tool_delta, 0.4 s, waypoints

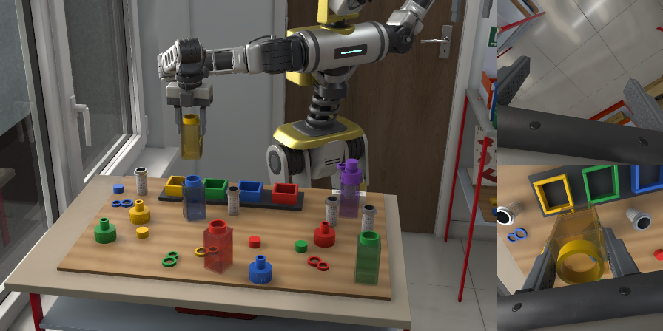R -149 626 1585, 0 100 0, 99 0 -15, 50. L 640 392 1885, 0 100 0, 88 0 48, 110. Base. Camera 847, 0 42 91, 100 0 0

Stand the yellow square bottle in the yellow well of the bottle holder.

R530455553500500500496 L500500500 B500500500
